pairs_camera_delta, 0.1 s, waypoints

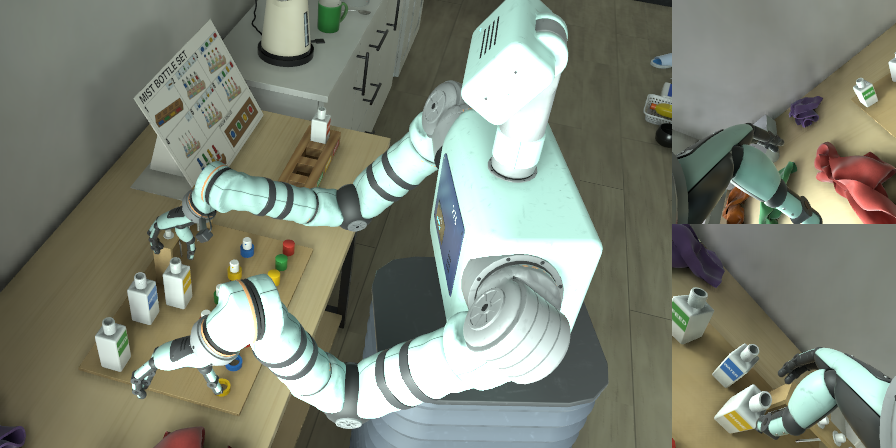R -313 52 1387, -7 75 66, -96 -23 16, 52, tips 13 7 105, 20 71 106, 6 71 105. L -211 222 973, -7 75 66, 100 4 7, 81, tips 13 10 103, 18 -89 104, 3 -89 105. Base. Camera 1926, 7 -75 -66

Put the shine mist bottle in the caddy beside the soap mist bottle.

R: position x=-3 y=+34 z=+28 rotation rx=+0.1 ry=-0.2 rz=-0.1 grip=+1 thumb thumb_x=+0 thumb_y=+0 thumb_z=+0 index index_x=+0 index_y=+0 index_z=+0 middle middle_x=+0 middle_y=-1 middle_z=+0 | L: position x=+0 y=+0 z=+0 | base forward=+0 left=+0 turn_left=+0.0
